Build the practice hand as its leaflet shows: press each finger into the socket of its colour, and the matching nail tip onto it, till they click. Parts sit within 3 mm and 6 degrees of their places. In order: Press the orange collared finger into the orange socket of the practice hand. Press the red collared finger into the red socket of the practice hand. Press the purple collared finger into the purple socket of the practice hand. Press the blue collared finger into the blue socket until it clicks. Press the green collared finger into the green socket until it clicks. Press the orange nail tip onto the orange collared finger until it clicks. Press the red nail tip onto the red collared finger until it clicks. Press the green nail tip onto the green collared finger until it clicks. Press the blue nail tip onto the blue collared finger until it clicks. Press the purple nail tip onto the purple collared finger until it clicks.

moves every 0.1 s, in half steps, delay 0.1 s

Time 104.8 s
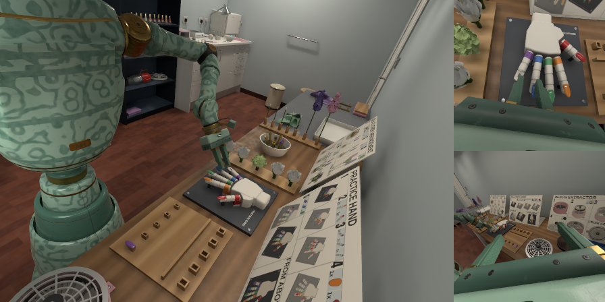C531 R401551297597520514515494401110e293568328 L519627427546580462436500423024e485549512

L498532502
hold
hold
hold
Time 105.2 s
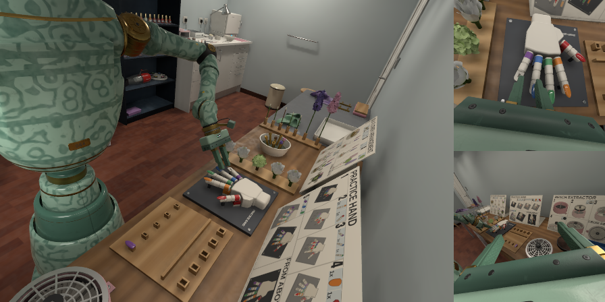C531 R400551297597519514515494401110e293568328 L519627428547579461436500423023e485550512

hold
L498528498
L498532498
hold
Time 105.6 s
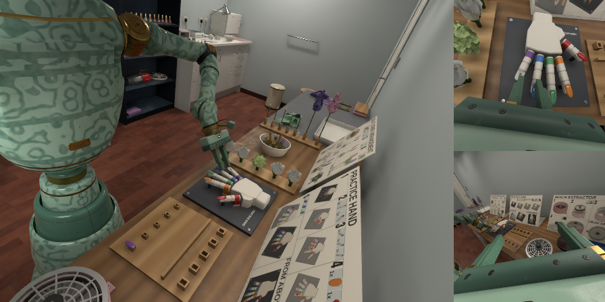C531 R400551297597519514515494401110e293568328 L519628428547579461436500423023e485550512

hold
L498508498
L493488493
L479472467502498502500
